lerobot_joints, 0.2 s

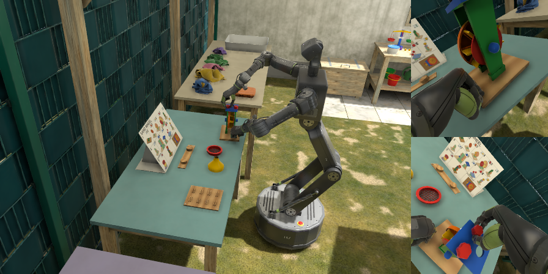R joints 99 28 -106 100 63 -56 63, 535 -37 225, 0 0 -100, 93 37 0, 18, tips 15 30 124, 24 64 125, 6 62 125, -10 42 56, -22 42 51. L joints 65 36 -107 106 8 -43 102, 452 37 28, 4 -32 -95, -97 23 -12, 0, tips 21 -44 80, 17 -50 125, 6 -44 75, -10 -40 66, -22 -38 60. Torso joints 464. Base. Camera 208 2113 1282, 19 -83 -52, -97 -23 2
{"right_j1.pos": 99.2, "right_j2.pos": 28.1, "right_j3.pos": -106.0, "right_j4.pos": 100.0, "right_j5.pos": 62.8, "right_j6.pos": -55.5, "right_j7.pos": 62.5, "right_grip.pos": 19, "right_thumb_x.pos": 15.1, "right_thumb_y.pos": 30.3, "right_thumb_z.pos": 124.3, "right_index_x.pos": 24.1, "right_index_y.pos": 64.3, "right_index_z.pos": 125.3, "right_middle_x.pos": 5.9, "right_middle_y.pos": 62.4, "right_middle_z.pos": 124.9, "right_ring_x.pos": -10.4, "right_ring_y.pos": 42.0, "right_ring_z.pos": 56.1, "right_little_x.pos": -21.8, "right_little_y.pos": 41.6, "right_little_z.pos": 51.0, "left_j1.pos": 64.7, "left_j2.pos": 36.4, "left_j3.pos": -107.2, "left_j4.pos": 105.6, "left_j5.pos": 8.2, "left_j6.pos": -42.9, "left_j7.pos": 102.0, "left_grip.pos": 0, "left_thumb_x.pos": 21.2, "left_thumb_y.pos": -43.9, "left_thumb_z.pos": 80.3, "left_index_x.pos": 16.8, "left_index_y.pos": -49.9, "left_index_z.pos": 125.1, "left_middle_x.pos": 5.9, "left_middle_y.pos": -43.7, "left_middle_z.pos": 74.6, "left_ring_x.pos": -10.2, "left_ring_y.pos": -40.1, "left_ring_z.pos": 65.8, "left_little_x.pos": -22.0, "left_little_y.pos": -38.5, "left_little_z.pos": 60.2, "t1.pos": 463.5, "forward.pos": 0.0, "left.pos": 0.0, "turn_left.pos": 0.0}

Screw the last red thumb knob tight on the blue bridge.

{"right_j1.pos": 99.1, "right_j2.pos": 22.5, "right_j3.pos": -106.1, "right_j4.pos": 99.4, "right_j5.pos": 58.2, "right_j6.pos": -69.4, "right_j7.pos": 85.6, "right_grip.pos": 3, "right_thumb_x.pos": 18.3, "right_thumb_y.pos": 46.6, "right_thumb_z.pos": 119.2, "right_index_x.pos": 22.9, "right_index_y.pos": 55.4, "right_index_z.pos": 123.2, "right_middle_x.pos": 5.7, "right_middle_y.pos": 55.0, "right_middle_z.pos": 122.0, "right_ring_x.pos": -10.6, "right_ring_y.pos": 41.9, "right_ring_z.pos": 56.1, "right_little_x.pos": -21.4, "right_little_y.pos": 41.4, "right_little_z.pos": 51.4, "left_j1.pos": 63.4, "left_j2.pos": 35.8, "left_j3.pos": -107.7, "left_j4.pos": 103.4, "left_j5.pos": 7.8, "left_j6.pos": -42.1, "left_j7.pos": 102.2, "left_grip.pos": 0, "left_thumb_x.pos": 20.6, "left_thumb_y.pos": -44.3, "left_thumb_z.pos": 80.4, "left_index_x.pos": 14.9, "left_index_y.pos": -62.7, "left_index_z.pos": 127.1, "left_middle_x.pos": 5.9, "left_middle_y.pos": -43.7, "left_middle_z.pos": 74.5, "left_ring_x.pos": -10.3, "left_ring_y.pos": -40.0, "left_ring_z.pos": 66.5, "left_little_x.pos": -21.9, "left_little_y.pos": -38.5, "left_little_z.pos": 60.1, "t1.pos": 466.6, "forward.pos": 0.0, "left.pos": 0.0, "turn_left.pos": 0.0}
